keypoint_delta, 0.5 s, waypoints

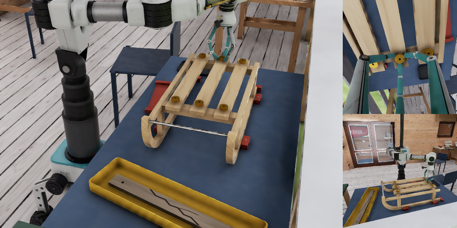R 216 719 1554, 0 100 0, -50 0 86, 29, tips 0 -22 198, 18 11 199, -17 11 199. Base. Camera 907, 0 54 84, 100 -1 0

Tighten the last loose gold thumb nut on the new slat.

R500501499532499551469499450t500497501i503501500m496501500 B500500500
